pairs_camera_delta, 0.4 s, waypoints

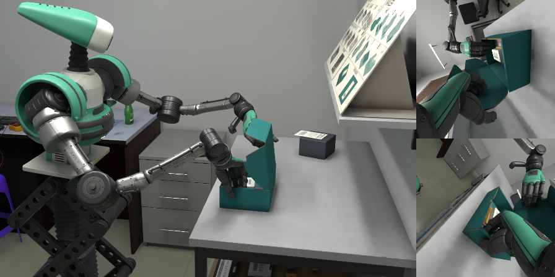R 72 163 1407, 29 93 24, 18 -30 94, 6, tips 15 34 124, 21 55 126, 4 55 125, -13 54 122, -27 52 109. L 209 14 1582, 79 54 -30, 51 -29 81, 62, tips 15 -8 124, 21 -85 125, 4 -86 125, -13 -86 122, -27 -88 110. Base. Camera 636, -1 -95 -30

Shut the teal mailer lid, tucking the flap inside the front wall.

R: position x=+0 y=+2 z=+1 rotation rx=+0.0 ry=+0.0 rz=+0.2 grip=-6 thumb thumb_x=+2 thumb_y=+10 thumb_z=-3 index index_x=+0 index_y=-4 index_z=-1 middle middle_x=+0 middle_y=-2 middle_z=-1 ring ring_x=+0 ring_y=-2 ring_z=-1 little little_x=+0 little_y=+0 little_z=+0 | L: position x=-16 y=+5 z=-13 rotation rx=-1.8 ry=-15.5 rz=-4.7 grip=-1 thumb thumb_x=+0 thumb_y=+0 thumb_z=+0 index index_x=+0 index_y=+0 index_z=+0 middle middle_x=+0 middle_y=+0 middle_z=+0 ring ring_x=+0 ring_y=-1 ring_z=-1 little little_x=+0 little_y=+1 little_z=+0 | base forward=+0 left=+0 turn_left=+0.0
